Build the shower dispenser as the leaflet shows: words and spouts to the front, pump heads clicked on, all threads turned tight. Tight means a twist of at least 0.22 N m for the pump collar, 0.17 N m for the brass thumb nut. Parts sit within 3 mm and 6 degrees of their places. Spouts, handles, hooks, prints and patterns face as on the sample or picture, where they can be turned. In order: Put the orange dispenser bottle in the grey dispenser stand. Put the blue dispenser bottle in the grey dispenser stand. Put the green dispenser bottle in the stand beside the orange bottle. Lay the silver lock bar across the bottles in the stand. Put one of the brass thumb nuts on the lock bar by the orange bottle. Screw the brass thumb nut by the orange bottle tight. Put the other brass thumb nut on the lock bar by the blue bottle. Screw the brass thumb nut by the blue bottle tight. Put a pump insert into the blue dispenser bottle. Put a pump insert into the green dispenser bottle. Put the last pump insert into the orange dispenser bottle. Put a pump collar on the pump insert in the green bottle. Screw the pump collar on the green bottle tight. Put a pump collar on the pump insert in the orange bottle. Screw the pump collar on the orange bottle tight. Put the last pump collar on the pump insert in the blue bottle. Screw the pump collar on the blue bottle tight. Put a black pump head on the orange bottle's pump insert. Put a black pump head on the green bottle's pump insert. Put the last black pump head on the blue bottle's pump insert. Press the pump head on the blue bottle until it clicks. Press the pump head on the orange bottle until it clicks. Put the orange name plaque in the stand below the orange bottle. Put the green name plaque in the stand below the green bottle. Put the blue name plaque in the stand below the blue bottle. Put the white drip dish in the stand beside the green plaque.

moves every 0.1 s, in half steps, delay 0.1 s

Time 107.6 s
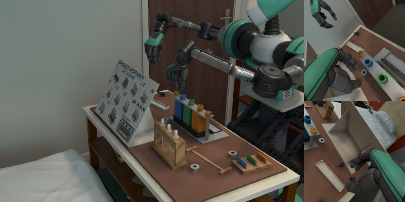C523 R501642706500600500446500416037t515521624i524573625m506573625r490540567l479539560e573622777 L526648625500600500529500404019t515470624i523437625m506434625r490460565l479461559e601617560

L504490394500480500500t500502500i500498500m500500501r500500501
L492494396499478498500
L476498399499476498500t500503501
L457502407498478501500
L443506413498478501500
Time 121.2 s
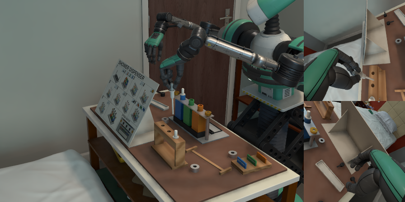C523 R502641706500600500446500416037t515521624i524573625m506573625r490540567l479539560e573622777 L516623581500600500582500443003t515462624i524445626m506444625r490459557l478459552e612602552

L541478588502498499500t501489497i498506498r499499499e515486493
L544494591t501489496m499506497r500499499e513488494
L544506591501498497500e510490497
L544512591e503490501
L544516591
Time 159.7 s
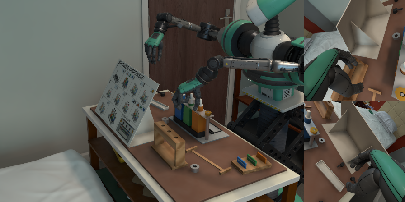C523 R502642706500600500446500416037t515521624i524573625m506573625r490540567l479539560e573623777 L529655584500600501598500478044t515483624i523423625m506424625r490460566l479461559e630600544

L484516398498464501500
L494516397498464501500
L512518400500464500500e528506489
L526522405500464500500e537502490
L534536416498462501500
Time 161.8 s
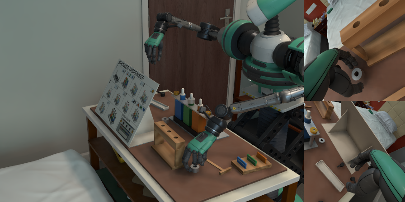C523 R502641706500600500446500416037t515521624i524573625m506573625r490540567l479539560e573623777 L534694546500600500588499548041t515482624i523425625m506425625r490460566l479461559e633613541

Lt500496500i500505500m500505500
Lt500497500i500505500m500505500
Lt500497500i500505500m500505500
Lt500497500i500505500m500505500
Lt500501500i500505500m500501500
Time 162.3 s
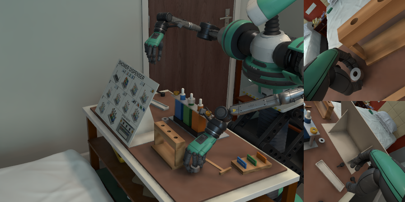C523 R502641706500600500446500416037t515521624i524573625m506573625r490540567l479539560e573623777 L534695546500600500588500548029t515477624i524433625m506433626r490460566l479461559e633614541

Lt500495499i500502499m500503499
L500494500t501483496i499506498m500507497r500500498l500499498
L500466500500496500500t502478494i499508497m500509496r500500497l501500497
L500432500500492500500t502480495l501500497e508472499
L501406502500490500500i499510497m500510496r500500497l501499498e513460500
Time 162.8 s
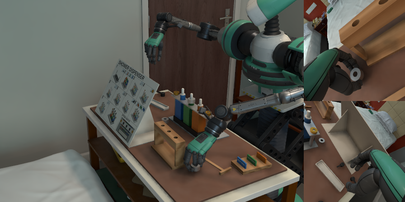C523 R501642706500600500446500416037t515521624i524573625m506573625r490540567l479539560e573623777 L534690546500600500587500550026t515475624i524435625m506434625r490460564l479461557e635611541

L502394506500488500500t502479494m500511496r500500497l500500498e515458501
L504390518500486500500t502476493i498511497m499512496l500500498
L507398534501486497500t503473491i498513496m499513494r500500497l500500498
L508408552501486497500m499514494l500499498
L512418570500486500500t503473491r500499497l500499498
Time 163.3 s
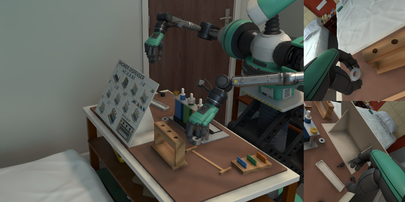C523 R502641706500600500446500416037t515521624i524573625m506573625r490540567l479539560e573622777 L535662551500600501580500560025t515474624i524435625m506435625r491460560l479460554e637601542

L514430584500486500500l500499498e478458517
L515438592501486497500
L516442596501486497500r499499499l500499499
L516446596500486500500
L517452598500486500500
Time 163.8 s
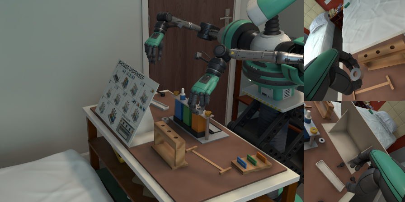C523 R502641706500600500446500416037t515521624i524573625m506573625r490540567l479539560e573623777 L539644574500600501571500570025t515474624i525435625m506435625r490459557l478459551e630590547

L518458601502486499500i497514496r500499499e456456539
L519474605501486497500e449458546
L520492607499486498500e442468550
L516518602500486500500e437480554
L514538590502486499500e440494549
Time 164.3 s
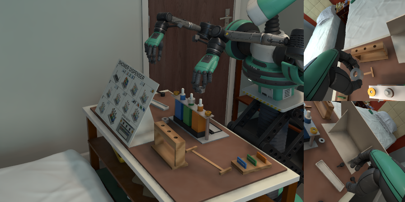C523 R502641706500600500446500416037t515521624i524573625m506573625r490540567l479539560e573622777 L544638602500600500561500579025t515474624i524435625m506435625r490458556l478458551e615581560

L509554556502488499500e452508534
L505560523502492499500e469516516
L501540504502496499500
L500514500
hold
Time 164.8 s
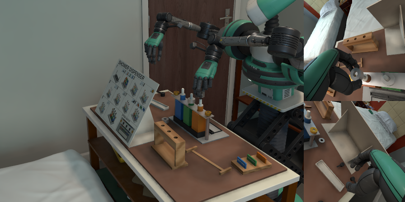C523 R501641706500600500446500416037t515521624i524573625m506573625r490540567l479539560e573622777 L546650612500600501554499584025t515474624i524435625m506435625r490458556l478458551e608583564

hold
L502510499
L502522499498500501500
L502526499
L501524502
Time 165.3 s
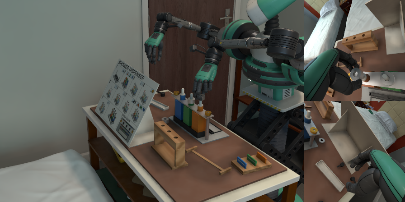C523 R502641706500600500446500416037t515521624i524573625m506573625r490540567l479539560e573623777 L546653612500600500554500584025t515474624i524435625m506435625r490458556l478458551e606585564

L501520502501500502500
L501514502
L500508500
hold
hold
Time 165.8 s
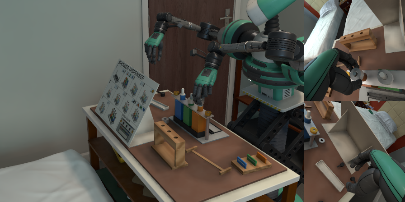C523 R502641706500600500446500416037t515521624i524573625m506573625r490540567l479539560e573623777 L546657613499600501554500584025t515474624i524435625m506435625r490458556l478458551e605587564

hold
L500506500
L500514500
L502516499m500513495r500499499
L502512499500504500500
L500508500500522500500e513496489
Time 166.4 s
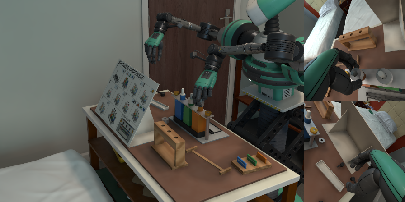C523 R502641706500600500446500416037t515521624i524573625m506573625r490540567l479539560e573622777 L546660612499600501555500583025t515474624i524435625m506435625r490457556l478458551e605588564

L500504500498544501500
L500502500500554500500
L499502498500556500500
L499502498500556500500
L500502500500556500500e543510465
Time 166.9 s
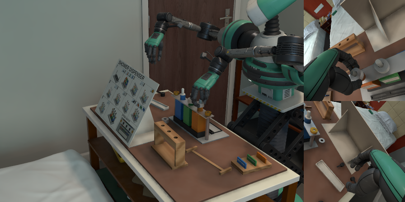C523 R502641706500600500446500416037t515521624i524573625m506573625r490540567l479539560e573623777 L546660612499600501587500550025t515475624i524435625m506435625r490457556l478458551e614589556

L500502500500558500500
L500502500500554500500
L500502500501532502500
L500502500501512502500
hold
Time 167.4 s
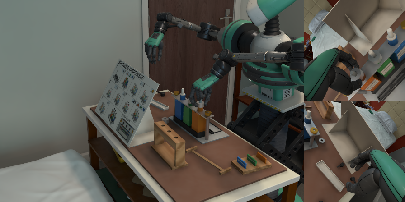C523 R502641706500600500446500416037t515521624i524573625m506573625r490540567l479539560e573623777 L546660613499600501599501516025t515475624i524435625m506435625r490457556l478458551e622592550

L500502500
Lt503479494i498511497m500510497
Lt501493499i499504499m500503499
Lt500501500i500499500m500499500
Lt500501500i500499500
Lt500501500i500498500m500498500
L500502500t500502500i500498500m500498500
Lt500505500i500493500m500494500r500501501l500501501
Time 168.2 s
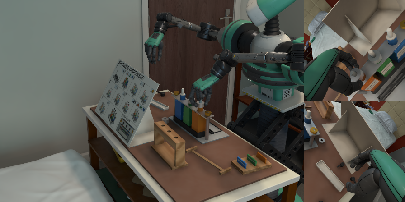C523 R502641706500600500446500416037t515521624i524573625m506573625r490540567l479539560e573623777 L546660613499600501599501516030t515477624i524433626m506432625r490457556l478458551e622592550

Lt500509500i500490500m500491500r500501502
Lt500506500i500492500r500502506l501502505
Lt500502500r500501504l501501504
Ll501502504
Lr500502503l501501503
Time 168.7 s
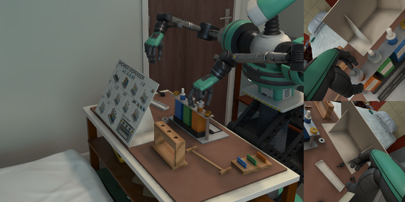C523 R502641706500600500446500416037t515521624i524573625m506573625r490540567l479539560e573623777 L546661613499600501599501516046t515484624i524423626m506423625r490459561l479460555e622592550

L500500500499494498500r500502503
L500498500499466498500r500501503l500500502e472482524
L499496498499440498500
L498496501499454498500r500499502
Ll500499501
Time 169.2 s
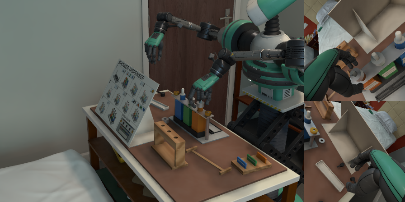C523 R502641706500600500446500416037t515521624i524573625m506573625r490540567l479539560e573622777 L546660612500600501591500542046t515484624i524423626m506423625r490461564l479462559e616589555

L502500499498498501500
hold
L502500499500500500500
L497500499
L490500495
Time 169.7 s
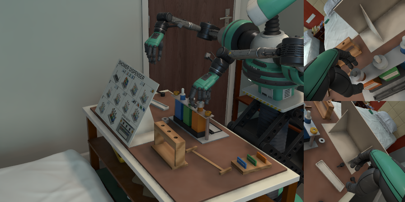C523 R502641706500600500446500416037t515521624i524573625m506573625r490540567l479539560e573623777 L546660612500600500589500545046t515484624i524423626m506423625r490460566l479461560e615589555

L484498488
L488498475
L492500463
L481500462
L466500471t500493500e500500500
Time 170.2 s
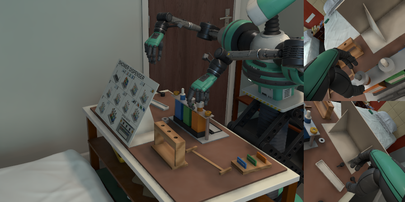C523 R502641706500600500446500416037t515521624i524573625m506573625r490540567l479539560e573623777 L543660607501600500589499545051t514489624i524423626m506423625r490460566l479461560e618591553

L456500493t502492500
L456500518
L474500538t504495500
L499500549
L524500541t504502500
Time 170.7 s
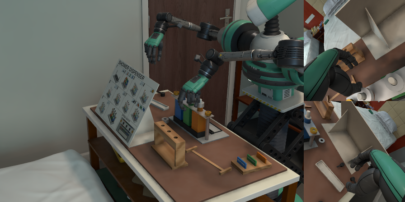C523 R501642706500600500446500416037t515521624i524573625m506573625r490540567l479539560e573623777 L534660609501600500589499545040t514478624i524423626m506423625r490460566l479461560e611590558

L540500525t502505500
L544502501t500507501e518494490
L538502480t497508501e531494479
L524500463t495507501e534500476
L507502456t493503500
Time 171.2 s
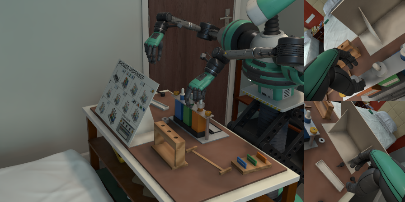C523 R502642706500600500446500416037t515521624i524573625m506573625r490540567l479539560e573623777 L543661611500600500589500545048t521486625i524423626m506423625r490460566l479461560e615589555

L483502459t492498499
L465502469t494495499
L455500491t497493499
L456500518t501492500
L474500538t504493500
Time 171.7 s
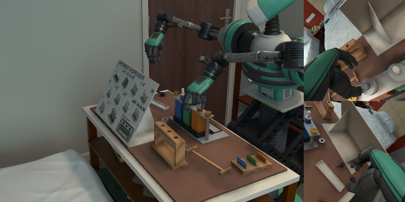C523 R502641705500600500446500416037t515521624i524573625m506573625r490540567l479539560e573623777 L536661605501600500589499545049t509487624i524423626m506423625r490460566l479461560e614591555

L499500549t507496500e474490523
L524500541t507501501e490486514
L540502527t505506501
L545502502t502508501
L543502484t499509501
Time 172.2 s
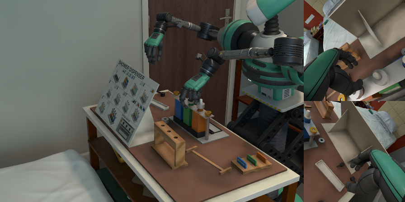C523 R501642706500600500446500416037t515521624i524573625m506573625r490540567l479539560e573623777 L539661614500600500589500545039t519477624i524423626m506423625r490460566l479461560e612590557

L536502487t496508501
L527500498t493505501
L514500504t494502500
Lt498499500
Lt500497500
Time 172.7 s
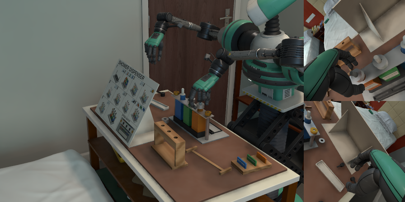C523 R502641706500600500446500416037t515521624i524573625m506573625r490540567l479539560e573623777 L546661612500600500589500545049t515487625i524423626m506423625r490460566l479461560e615590555

hold
L499500498
L492500494
L486502488
L488502476
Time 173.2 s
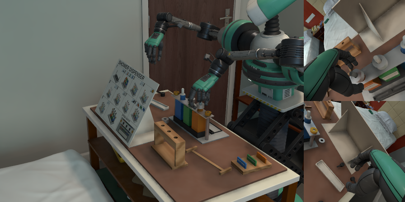C523 R502641706500600500446500416037t515521624i524573625m506573625r490540567l479539560e573623777 L544661612500600500589500545046t515484625i524423626m506423625r490460566l479461560e615590555

L493502464e521498487
L484500463t499496499e516498491
L473500467t499494499
L476500472t501492499
L493500479t502492499
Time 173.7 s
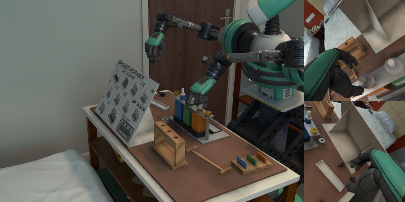C523 R502641706500600500446500416037t515521624i524573625m506573625r490540567l479539560e573622777 L540662603501600500589499545049t513487624i524423626m506423625r490460566l479461560e618591552

L525500500t501497500
L546498527t501501501
L534498548t500502501
L510500558500494500500t500501500i500501500
L498502540499468498500t500495499i500503499m500503499e446484542
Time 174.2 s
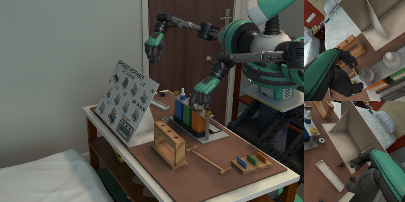C523 R502641706500600500446500416037t515521624i524573625m506573625r490540567l479539560e573622777 L546662609500600500589500546045t515483625i524423626m506423625r490460566l479461560e616590554

L496500514499440498500t500499500i500502500m501502500e445480551
L501498502500426500500t500495500i500502500m500502500
L502498499500422500500t500501500i500500501m500500501
L503498501500422500500
L502498506500428500500t500498500i500503500m500503500e458504547
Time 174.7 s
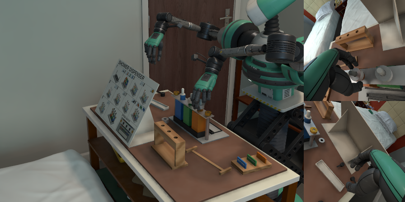C523 R502641706500600500446500416037t515521624i524573625m506573625r490540567l479539560e573623777 L546662612500600500548500588040t515480624i524425626m506425626r490460566l479461560e601589567

L501502504500456500500t500496500i500507499m500506499
Lm500506499
Lt500496500i500506500m500505500
L502500499500504500500i500504500m500504500
L500500500500526500500t500497500i500502500m500505500
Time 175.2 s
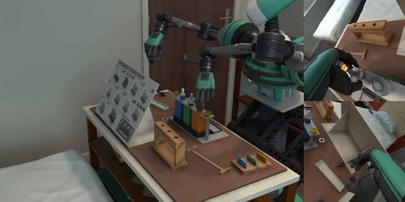C523 R502641706500600500446500416037t515521624i524573625m506573625r490540567l479539560e573623777 L546662612500600500523500597029t515476624i524432625m506431625r490460566l479461560e598589571

L500500500499548498500t500494499i499503499m500503499
L502500499500558500500t502479494i498511497m500509496r500500498l500500498
L502500499500560500500t503466487i498517494m500515493r500500497e536494463
L502500499500560500500t503464484i498519493m499517492l501500497
L502500499500560500500t503464485i497521493m499518493r500500497
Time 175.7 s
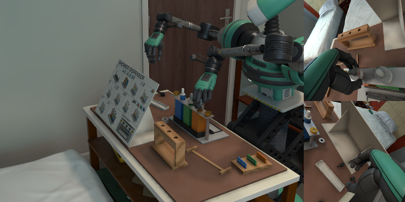C523 R502641706500600500446500416037t515521624i524573625m506573625r490540567l479539560e573622777 L546662612501600500564500577025t516473624i524433625m506434625r490460563l479461558e607588562

L502500499500560500500r500500497l501499498
L502498499502556499500l500500498e547506462
L502498499503534501500r500500497l500500498
L500500500501512502500
Lr499499497l500499498
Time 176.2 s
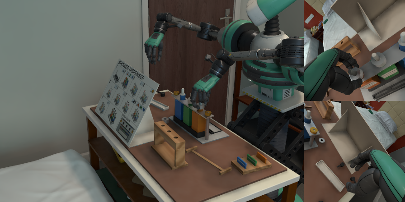C523 R502641706500600500446500416037t515521624i524573625m506573625r490540567l479539560e573623777 L547662612500600500591500542024t516473624i524433625m505434625r491460559l479460554e616590554

hold
L502498499500504500500
L502500499500526500500t502464484r500499499l500499498
L499500498500552500500
L501500497501562497500e547514468
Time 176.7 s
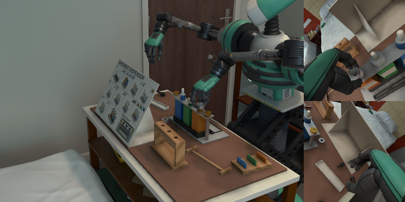C523 R501642706500600500446500416037t515521624i524573625m506573625r490540567l479539560e573623777 L546662613500600500596500529024t516473624i523433625m505434625r490459557l478459552e620592551

L502500499502564499500t501464485r500499499
L500500500500566500500
L499500498500560500500
L499500498501538502500
hold
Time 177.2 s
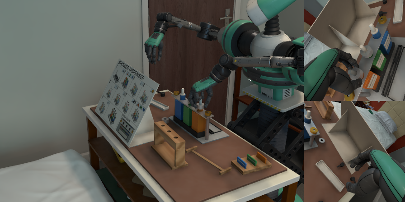C523 R502641706500600500446500416037t515521624i524573625m506573625r490540567l479539560e573623777 L546662612500600500596500473024t516473624i523433625m505434625r490458556l478458551e628596546

hold
hold
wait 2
L502500499499500498500
hold
Lt501465485r500499500
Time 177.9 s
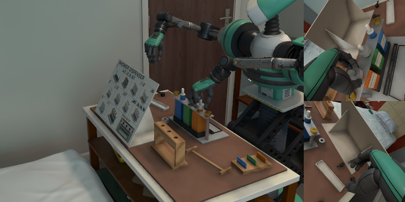C523 R502641706500600500446500416037t515521624i524573625m506573625r490540567l479539560e573622777 L546662612500600500596500471024t516473624i523433625m505434625r490458556l478458551e628596546

hold
hold
L502500499500528500500e506502498
L502500499500554500500
L499500498502564499500
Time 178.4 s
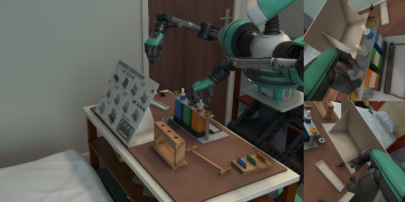C523 R502642706500600500446500416037t515521624i524573625m506573625r490540567l479539560e573623777 L547662613500600500588500453024t515473624i523433625m505434625r490457556l478458551e630597545

L499502498502566499500
L499500498500566500500
L499500498500560500500
L500500500502538499500
Lt499465485
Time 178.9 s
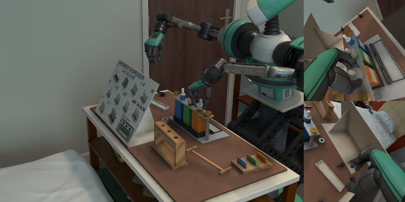C523 R501642706500600500446500416037t515521624i524573625m506573625r490540567l479539560e573623777 L546662612500600501553500415024t517473624i523433625m505435625r490457556l478458551e626605544

L502500499500504500500
hold
hold
L500500500500528500500e485506505
L500502500498556501500
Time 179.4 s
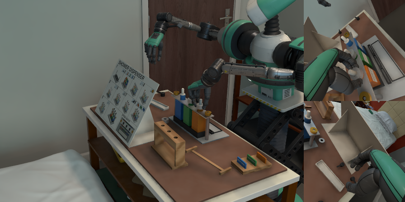C523 R502641706500600500446500416037t515521624i524573625m506573625r490540567l479539560e573623777 L546662612500600500545500411024t517473624i523433625m505435625r490457556l478458551e625606545

L500502500500568500500t497465485
L502500499499564498500e456518520
L504500499499542498500t492465485m501515493
Lt489465484i499522492
L506500500500506500500
